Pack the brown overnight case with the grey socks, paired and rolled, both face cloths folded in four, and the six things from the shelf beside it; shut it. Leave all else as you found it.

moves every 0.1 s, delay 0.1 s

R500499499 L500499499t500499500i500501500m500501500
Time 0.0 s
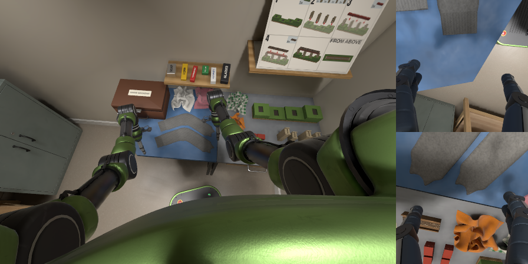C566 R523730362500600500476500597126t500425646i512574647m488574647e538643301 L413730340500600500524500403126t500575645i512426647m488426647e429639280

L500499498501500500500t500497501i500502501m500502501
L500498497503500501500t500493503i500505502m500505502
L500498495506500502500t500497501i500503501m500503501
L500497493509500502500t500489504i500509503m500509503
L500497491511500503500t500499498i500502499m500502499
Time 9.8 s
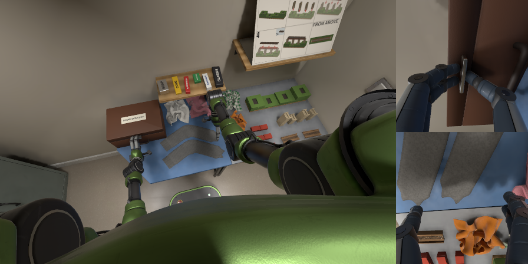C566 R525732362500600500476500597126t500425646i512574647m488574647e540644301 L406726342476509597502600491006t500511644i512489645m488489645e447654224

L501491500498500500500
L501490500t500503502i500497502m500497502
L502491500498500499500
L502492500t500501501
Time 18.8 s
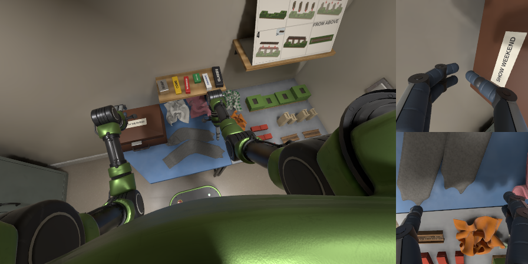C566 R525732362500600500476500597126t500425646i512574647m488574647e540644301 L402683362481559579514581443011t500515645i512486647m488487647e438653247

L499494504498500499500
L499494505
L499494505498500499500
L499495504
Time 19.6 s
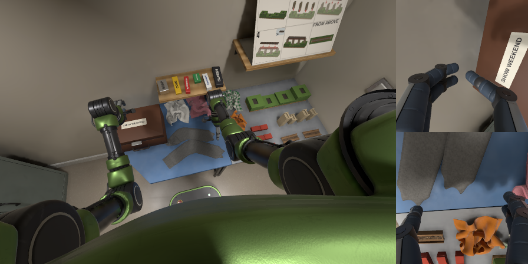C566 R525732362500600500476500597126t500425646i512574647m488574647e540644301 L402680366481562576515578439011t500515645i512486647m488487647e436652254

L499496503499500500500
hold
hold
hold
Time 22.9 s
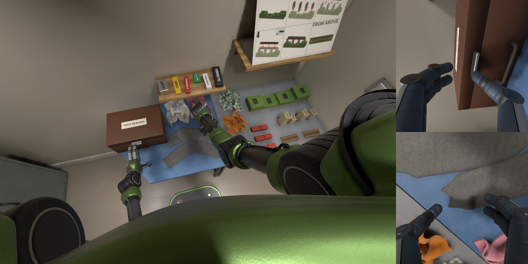C566 R517742359500600500406500533066t500459646i512542647m488542647e533646296 L412718322478517596504599484030t500524646i512477647m488477647e458648205

R496509500501487501500t500505500i500495500m500495500 L500518500505500501500t500499500i500501500
R498511499500489501500t500505500i500495500m500495500 L499514500504500501500
R499512499500491500500t500505500i500495500m500495500 L498510504503500501500m500502500
R499513499t500505500i500495500m500495500 L497507512t500496499i500503499m500504499
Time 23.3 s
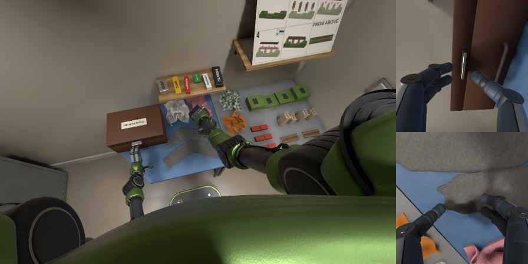C566 R516745359500600500402500518055t500465646i512537647m488537647e532645296 L412724322477511597503599490029t500524646i512478647m488477647e456650208

R500513499t500504500i500495500m500495500 L496505519501500500500t500499500i500501500m500501500
R500512500t500503500i500495500m500495500 L495502522t500496499i500503499m500503499
R501509499t500506499i500496499m500496499 L496501519t500500501i500501500m500500501
R501505499t500513497i500491498m500491498 L497500513m500501500
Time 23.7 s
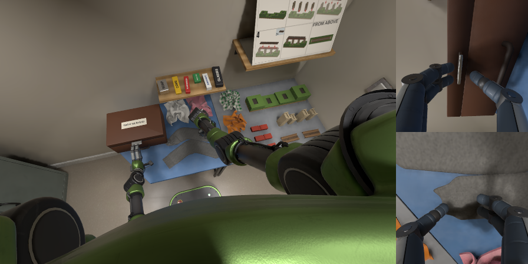C566 R515750359500600500401500513044t500470646i512531647m488531647e530643300 L410726328477509597502600491025t500521645i512479646m488479647e453652214

Rt500499500i500498500m500498500 Lt500501500m500499500
Rt500496501
hold
hold
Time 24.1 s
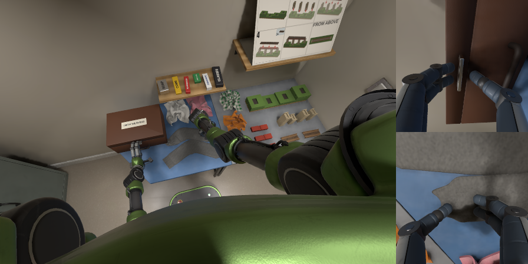C566 R516751359500600500401500513036t500474645i512527646m488527646e529643300 L409727331477509597502600491024t500521645i512480646m488480647e451652216

R500500499
hold
hold
hold
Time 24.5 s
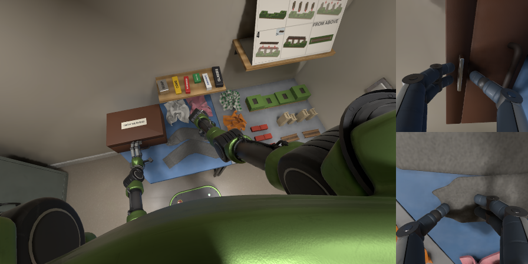C566 R516752359500600500401500513040t500471646i512527647m488527647e529642301 L409727331477509597502600491025t500521645i512480646m488479647e451652216

hold
hold
hold
R501499499
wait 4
R500500499
R500501499
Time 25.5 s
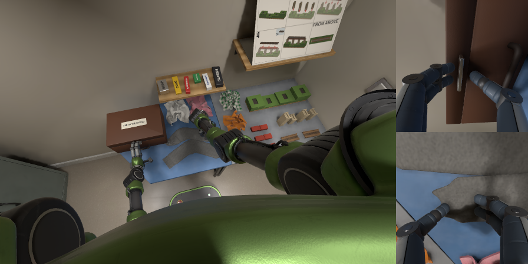C566 R516752359500600500401500513040t500471646i512527647m488528647e529643301 L409727331477509597502600491025t500521645i512480646m488479647e451652216

R500502499
R501502499
R501502499
R501502499
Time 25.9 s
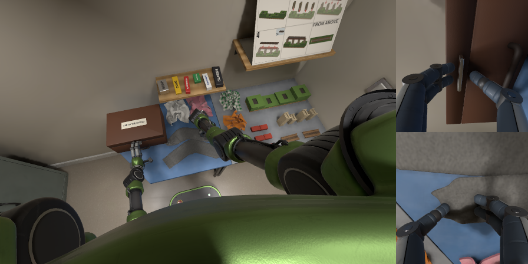C566 R516752359500600500401500513039t500471646i512527647m488527647e529642302 L409727331477509597502600491025t500521645i512480646m488479647e451652216

hold
R501501499t500504499i500498500m500498500
Rt500509498i500494499m500494499
Rt500514496i500490498m500490498
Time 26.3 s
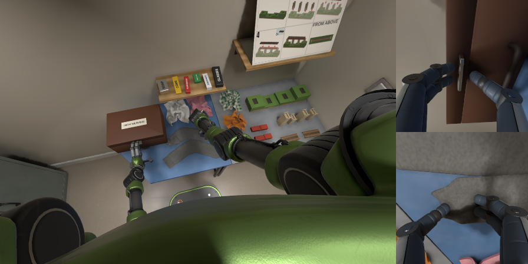C566 R516753359500600500401500513037t500472645i512527646m488527646e528642303 L409727332477509597502600491025t500521645i512480646m488479647e451652216

Rt500513496i500490497m500490497
Rt500512496i500489497m500489497
Rt500505499i500494499m500494499
R500500499t500500501i500498501m500498501
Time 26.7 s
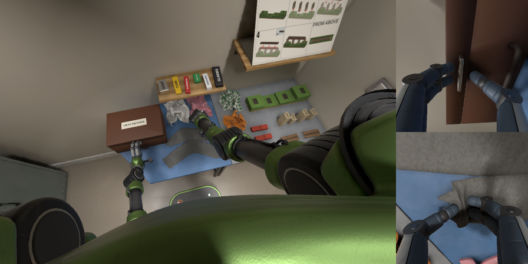C566 R516753359500600500401500513011t500488641i512515643m488515643e528642302 L409727331477509597502600491025t500521645i512480646m488479647e451652216

Rt500496503i500501502m500501502
R500501499t500496503i500502502m500502502
R501502499
Rt500498502
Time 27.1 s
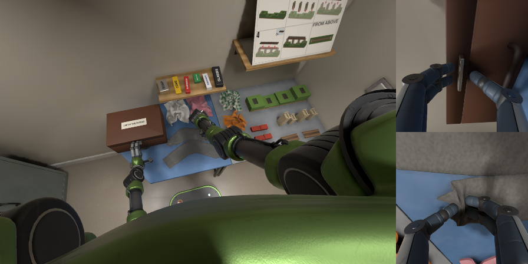C566 R516753359500600500401500513012t500485643i512514644m488514644e528641303 L409727331477509597502600491025t500521645i512480646m488479647e451652216

hold
R501501498t500497502i500503502m500503502
Rt500495502i500505502m500505502
Rt500493502i500506502m500506502
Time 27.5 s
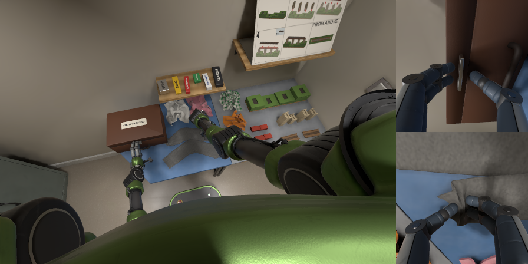C566 R516752359500600500401500513013t500485644i512515645m488515645e528640303 L410726330477509597502600491025t500521645i512480646m488479647e452651215

Rt500493501i500506501m500506501
Rt500493501i500507501m500507501
R501501498t500493501i500507501m500507501
Rt500494501
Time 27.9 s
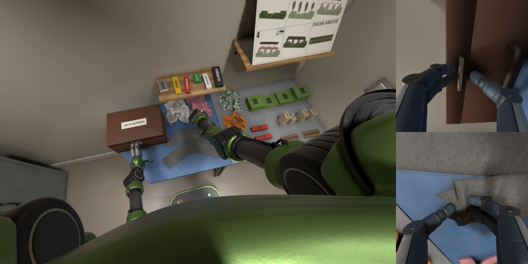C566 R515753360500600500401500513022t500480645i512519646m488519646e528641303 L409727331477509597502600491025t500521645i512480646m488479647e451652216

Rt500495501i500505502m500505502
Rt500503499i500499500m500499500
Rt500513496i500492498m500492498
Rt500522491i500484495m500484495
Rt500523490i500482494m500482494
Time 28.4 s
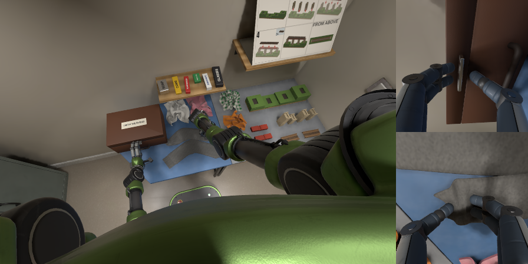C566 R515753360500600500401500513022t500480644i512520646m488520646e528641303 L409727331477509597502600491025t500521645i512480646m488479647e451652216

Rt500517492i500485495m500485495
R501500499t500507498i500492498m500492498
Rt500502501i500496500m500496500
R501501499t500498503i500499501m500499501
Rt500497503i500501501m500500501
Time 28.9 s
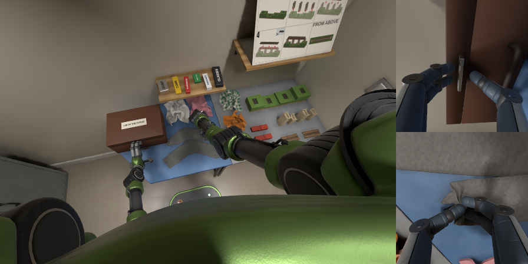C566 R516753359500600500401500513000t500496639i512508643m488508643e528641303 L409727331477509597502600491025t500521645i512480646m488479647e451652216

R501502499t500496503i500502501m500501501
Rt500496503i500503502m500503502
R501501498t500496502i500504502
Rt500496502m500504502
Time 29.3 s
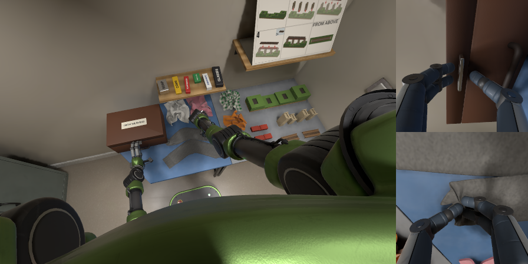C566 R516753360500600500401500513000t500493642i512508644m488508644e528641304 L409727331477509597502600491025t500521645i512480646m488479647e451652216

Rt500494502i500505502m500505502
Rt500494503i500505503m500505503
R501501498t500494503i500505503m500505503
Rt500499501i500502501m500502501
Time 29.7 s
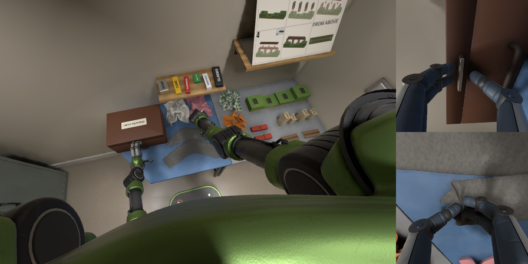C566 R515753360500600500401500513003t500490644i512509645m488509645e528641304 L409727331477509597502600491025t500521645i512480646m488479647e451652216

Rt500510496i500493498m500493498
Rt500519490i500486494m500486494
R502501498
Rt500518490i500485493m500485493
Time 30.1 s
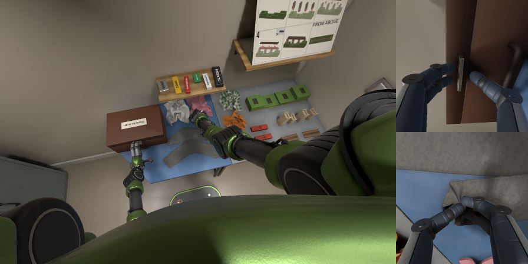C566 R515753360500600500401500513000t500495642i512506644m488506644e528641304 L409727331477509597502600491025t500521645i512480646m488479647e451652216

Rt500518490i500485493m500485493
R501501498
Rt500518489i500485492m500485492
hold
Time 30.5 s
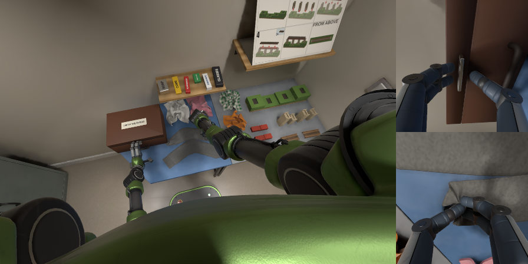C566 R516753359500600500401500513000t500496641i512506644m488506644e528641303 L409727331477509597502600491025t500521645i512480646m488479647e451652216

R501501498
Rm500485493
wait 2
Lt500499500i500501500m500501500
Lt500494499i500504499m500505499
L501499501t500498500i500501500m500502500
Lt500491497i500507498m500508498
L500499501500499501500t500499501i500502501m500502501
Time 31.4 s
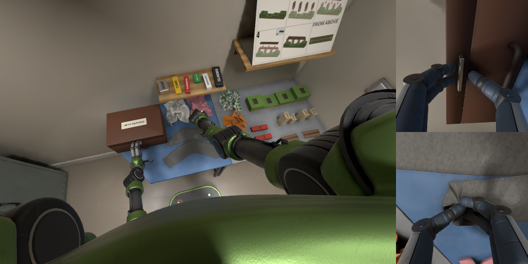C566 R515753359500600500401500513000t500496641i512506644m488506644e528641304 L409727331477509597502600491019t500518645i512482646m488482646e451652216

L500500501t500498501i500503501m500503501
Lt500494498i500505499m500505498
Lt500500501i500501500m500501500
hold
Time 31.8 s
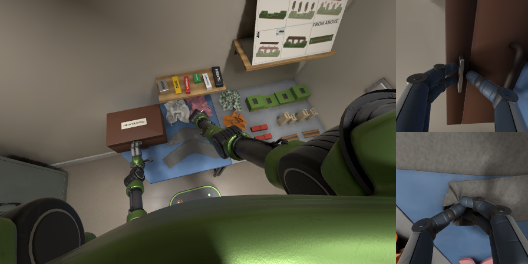C566 R515753359500600500401500513000t500496641i512506644m488506644e528641304 L409727332477509597502600491012t500514645i512486646m488486646e451652216

Lt500501502i500498501m500501501
Lt500496498i500504499m500503499
Lt500487494i500511496m500510496
Lt500498499i500501499m500502499
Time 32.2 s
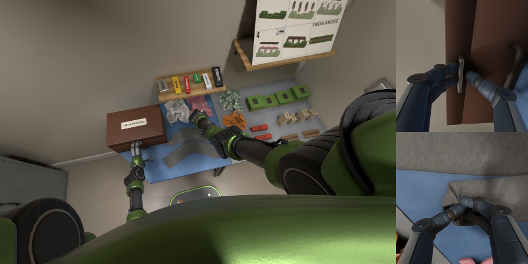C566 R515753359500600500401500513000t500496641i512506644m488506644e528641304 L409727332476509597502600491010t500513645i512486646m488487646e451652217

Lt500494498i500505498m500506498
L501500498t500490495i500509496m500510496
Lt500485493i500513495m500513495
Lt500481489i500518492m500518492
Ri500485493 Lt500480489m500519491
Li500518492
hold
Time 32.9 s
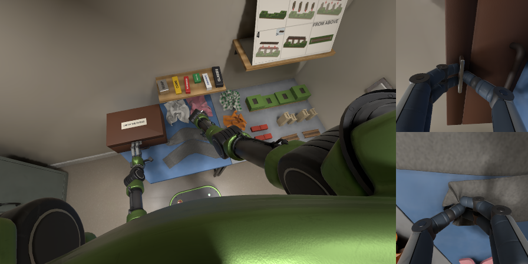C566 R516753359500600500401500513000t500496641i512506644m488505644e528641303 L409727332476509597502600491000t500507643i512490645m488490645e451652216

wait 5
L501500498500500500500
L501499498
L501498499
L500497499499500500500
L500496500498500499500
L500494500
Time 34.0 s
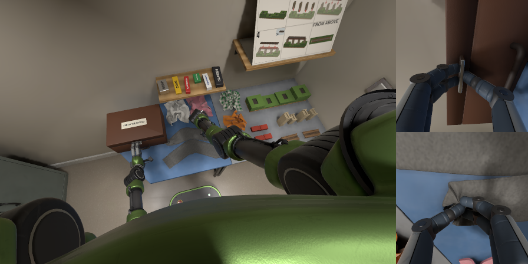C566 R516753359500600500401500513000t500496641i512505644m488505644e528641303 L409726332476509597502600491000t500508643i512490645m488490645e451652216

L500493501498500499500
L500492501498500500500
L500492501498500500500
L500491501498500500500
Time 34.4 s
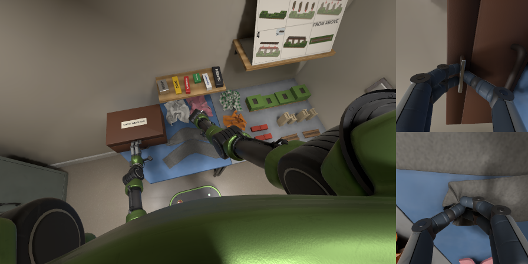C566 R516753359500600500401500513000t500496641i512505644m488505644e528641303 L409725333477512596503599488000t500508643i512491645m488491645e451652215

L500492501498500499500
L500492501498500499500t500479487i500516492
L500492501
L500493500
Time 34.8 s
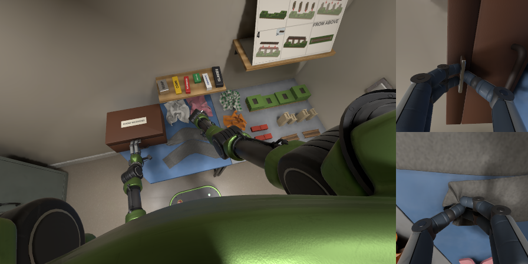C566 R516753359500600500401500513000t500496641i512505644m488505644e528641303 L409723333477515596504599486000t500508643i512491645m488491645e451652215

hold
L501496499500500500500
L501497499
hold
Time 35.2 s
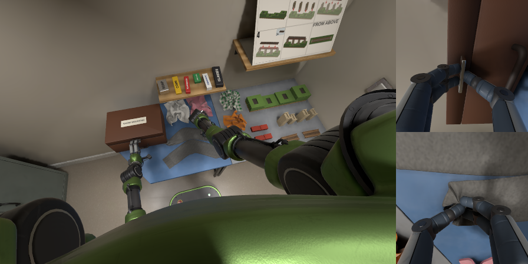C566 R516753359500600500401500513000t500496641i512505644m488505644e528641303 L409722334477515596504599485000t500508643i512491645m488491645e451652214

hold
R501499499
R502498499
R503497499
R503495499
R504493499
R504493500m500485492
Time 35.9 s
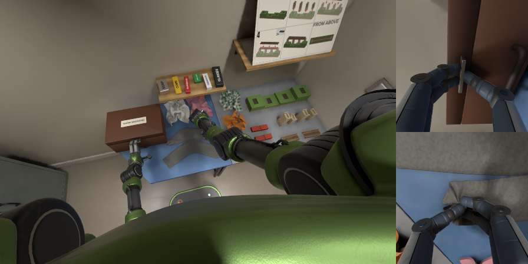C566 R516753359500600500401500513000t500496641i512505644m488505644e529642301 L409722334477515596504599485000t500508643i512491645m488491645e452652214

R505494501
R505495502
R506495502
R507496502
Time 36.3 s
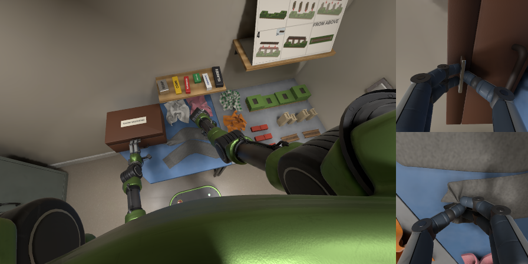C566 R517751360500600500401500513000t500496641i512505644m488505644e531643300 L409722334477515596504599485000t500508643i512491645m488491645e451652214

R507496502
R507497502
R507497502
R507497502
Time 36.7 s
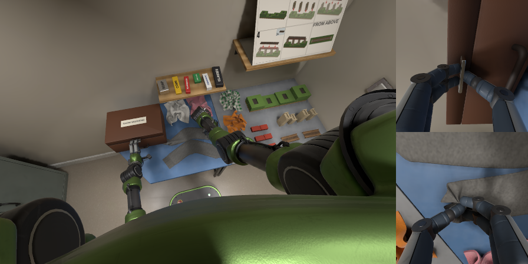C566 R519750361500600500401500513000t500496641i512505644m488505644e532644299 L409722334477515596504599485000t500508643i512491645m488491645e451652214

R507497502
R507498502
R507498502
R507498502
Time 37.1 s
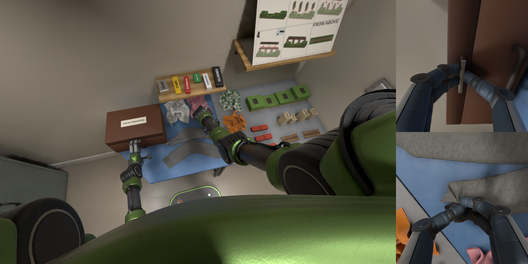C566 R521749362500600500401500513000t500496641i512505644m488505644e533644299 L409722334477515596504599485000t500508643i512491645m488491645e451652214

R507498502
R508498502
R508498503
R507498502
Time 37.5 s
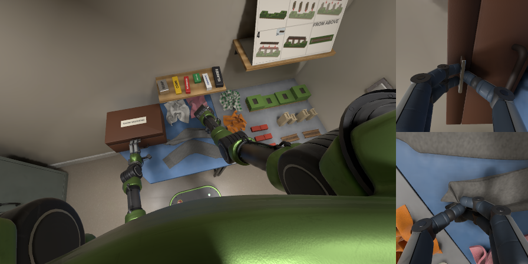C566 R524749363500600500401500513000t500496641i512505644m488505644e534644299 L409722334477515596504599485000t500508643i512491645m488491645e451652214

R507499502
R507499502
R508499502
R507499503
